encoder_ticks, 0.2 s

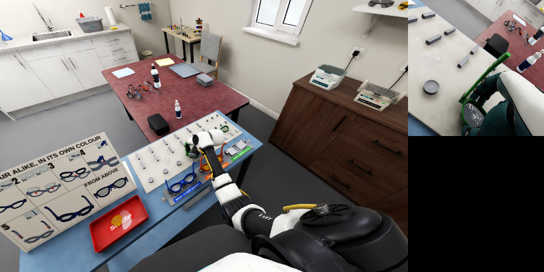R joints 20 1 82 23 -67 -22, 553 -169 32, 0 14 -99, 93 37 6, 39, tips 15 20 124, 24 74 125, 6 74 125, -10 42 56, -22 42 51. Torso joints 462. Base. Head -23 47. Camera 65 -34 714, 63 -26 -73, -39 -92 0
2279,2062,2983,2306,1280,1801,39,15,20,124,24,74,125,6,74,125,-10,42,56,-22,42,51,462,0,0,2048,1787,2584

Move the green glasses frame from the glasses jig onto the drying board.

2278,2061,2978,2302,1287,1805,24,16,37,120,23,64,123,6,65,122,-10,41,57,-22,42,51,462,0,0,2048,1787,2584
